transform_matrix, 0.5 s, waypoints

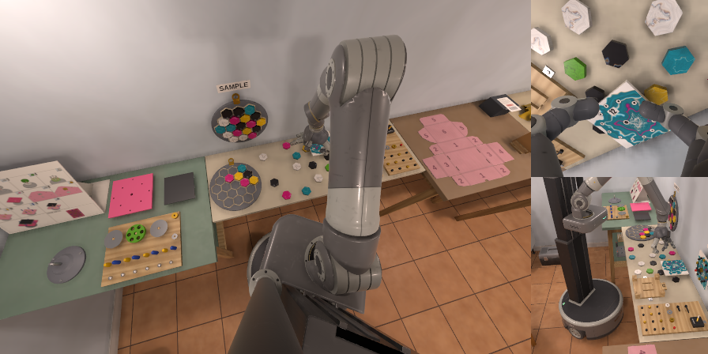R 589 99 104, 10 -22 -97, 30 94 -18, 46, tips 0 -36 158, 30 124 157, 0 34 160, -30 122 159. Base. Head 19 64. Camera -2 177 877, 41 14 -90, 32 -95 0
matrix: -0.950 0.296 0.096 0.589 0.271 0.938 -0.215 0.099 -0.154 -0.178 -0.972 0.104; gripper: 0.046; thumb: 0.000 -0.036 0.158; index: 0.030 0.124 0.157; middle: 0.000 0.034 0.160; ring: -0.030 0.122 0.159
base: 0.000 0.000 0.000
head: 0.327 1.121

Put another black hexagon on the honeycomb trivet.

matrix: -0.961 0.236 0.142 0.701 0.185 0.935 -0.303 -0.062 -0.204 -0.265 -0.942 0.102; gripper: 0.047; index: 0.030 0.125 0.157; middle: 0.000 0.033 0.160; ring: -0.030 0.125 0.156
head: 0.325 1.120
